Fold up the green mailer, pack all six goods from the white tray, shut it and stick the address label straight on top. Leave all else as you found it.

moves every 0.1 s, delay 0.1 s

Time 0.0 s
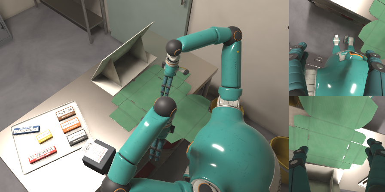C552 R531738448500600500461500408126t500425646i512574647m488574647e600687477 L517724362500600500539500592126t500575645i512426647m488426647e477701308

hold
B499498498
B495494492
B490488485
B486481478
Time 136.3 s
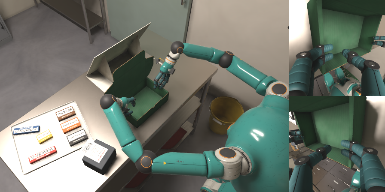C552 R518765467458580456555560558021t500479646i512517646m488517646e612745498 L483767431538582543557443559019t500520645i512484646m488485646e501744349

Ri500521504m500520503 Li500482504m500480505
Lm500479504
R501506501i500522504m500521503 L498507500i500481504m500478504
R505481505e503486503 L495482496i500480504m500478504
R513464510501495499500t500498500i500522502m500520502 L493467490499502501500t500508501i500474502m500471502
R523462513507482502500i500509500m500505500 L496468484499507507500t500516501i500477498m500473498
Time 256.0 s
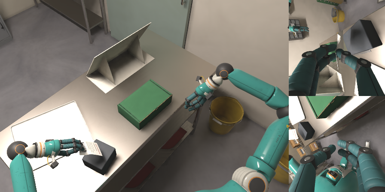C552 R550739417446582479576558530003t500489645i512510646m488509646e644708394 L433742362578553532451585480000t500506645i512492646m488495646e419738280

B515468534
B514470533
B513471532
B512473530
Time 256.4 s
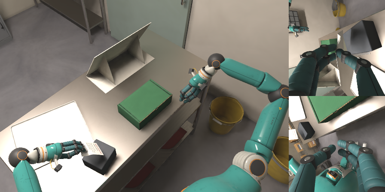C552 R545740428449582474573558537003t500489645i512510646m488509646e640708414 L434742360575553540453585475000t500506645i512492646m488495646e428738278

B512474528
B511476526
B510478524
B509480522
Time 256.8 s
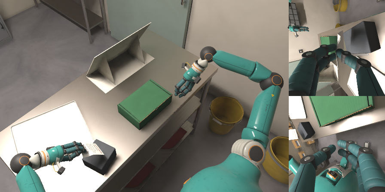C552 R540739436451582470569558543003t500489645i512510646m488509646e636708429 L435742359571553546456585471000t500506645i512492646m488495646e436738276

B508482520
B507484518
B506486515
B505488512
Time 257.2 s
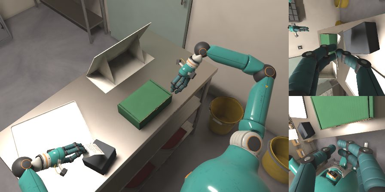C552 R536739441453582467567558547003t500489645i512510646m488509646e633708439 L435742358568553550457585469000t500506645i512492646m488495646e441738276

B504491510
B503493508
B502495506
hold
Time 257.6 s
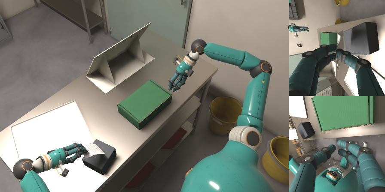C552 R534739443454582466565558549003t500489645i512510646m488509646e631708444 L436742358567553552458585467000t500506645i512492646m488495646e443738276

hold
hold
hold
hold
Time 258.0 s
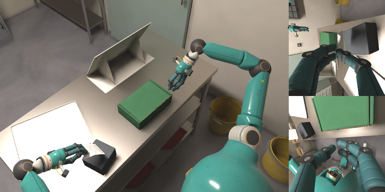C552 R533739443454582465565558549003t500489645i512510646m488509646e631708444 L436742358567553553458585467000t500506645i512492646m488495646e443738276

hold
R496501507 L515500518500489500500
R493502514500501500500 L530500537500479500500
R492503516 L537500543500475500500t500493497i500508497m500509496
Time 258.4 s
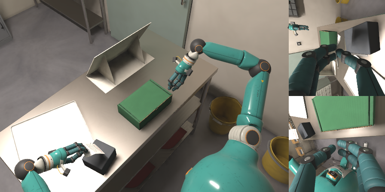C552 R532740445454582465565558549003t500489645i512510646m488509646e629708445 L440742363560553559462585463000t500506645i512492646m488495646e445738271

R492503516500501500500 L537500544500475500500t500492496i500509496m500510495e504489484
R491503517 L537500544501474500500t500491496i500510496m500511495e503486495
R491503517 L536500543501475499500t500490495e500487505
R492503515500501500500 L535500540501477499500e498486514
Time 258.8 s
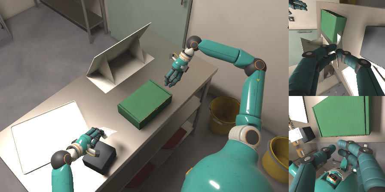C552 R529741452453582466566558548003t500489645i512510646m488509646e623707446 L455743383534554577478584450000t500506645i512492646m488495646e446733268

R493502513 L533499536501480500500e496487524
R494503513 L532500535501481500500e494492533
R493501513501501500500 L531499536501481499500e494493543
R493502513 L531500537501480499500e497491555
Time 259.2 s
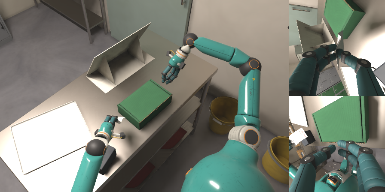C552 R526742458453582466566558548003t500489645i512510646m488509646e619707447 L468743399509554584494584446000t500506645i512492646m488495646e443729283

R493503514500501500500 L534501540500478500500
R492503516500501500500 L536500544500476500500
R491503517500501500500 L538500547501474500500
R492503517500501500500 L538500546501474500500e537488593
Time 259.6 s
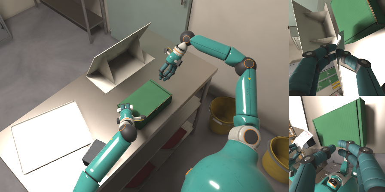C552 R522743465453582467567558547003t500489645i512510646m488509646e613708448 L482743417481554582512584448000t500506645i512492646m488495646e448726318

R492503516500502500500 L538501545500474500500e550484586
R492502515 L538501546500474500500
R492503516 L537502545500475500500
R492502515501501500500 L534501543500476500500
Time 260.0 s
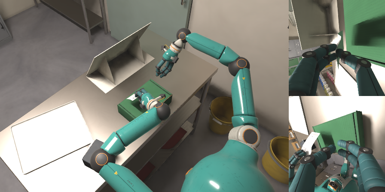C552 R518744472452582467568558546003t500489645i512510646m488509646e605709449 L497743436452553570530585457000t500506645i512492646m488495646e472721351

R494501510 L524502529500483500500
L510501511
Lt500491496
R499500499 Lt500494498i500507497m500508496
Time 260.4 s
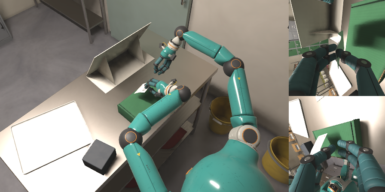C552 R517744475452582468568557545003t500489645i512510646m488509646e602710449 L505743446439553559538585464000t500506645i512492646m488495646e486721361

L500501500
hold
L501501500
hold
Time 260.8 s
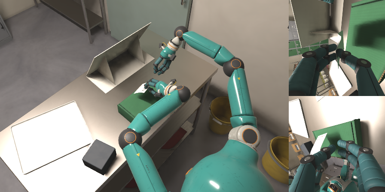C552 R516744475452582469568557545003t500489645i512510646m488509646e603710449 L505743446439553559538585463000t500507645i512492646m488495646e486721361

hold
hold
L499511500496506504500e496499498
L498522499493510508500
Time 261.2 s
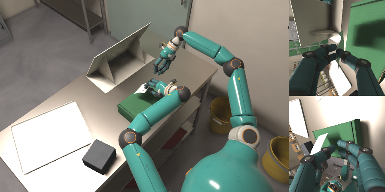C552 R517744475452582469568557545003t500489645i512510646m488509646e603710449 L505745446440553560535585460000t500507645i512492646m488495646e485721360

L500524496496508508500
L505522494501503505500
L508520493504500504500
L509520492504500504500
